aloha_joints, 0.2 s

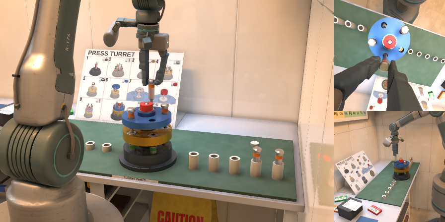R joints -10 16 100 3 65 -7, 527 96 247, -1 4 -100, -28 96 4, 24. Torso joints 44. Base. Camera -405 -563 556, 80 50 -34, 53 -85 -1
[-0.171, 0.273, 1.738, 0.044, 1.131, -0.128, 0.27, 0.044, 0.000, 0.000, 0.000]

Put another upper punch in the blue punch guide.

[-0.172, 0.272, 1.743, 0.038, 1.124, -0.125, 0.17, 0.044, 0.000, 0.000, 0.000]
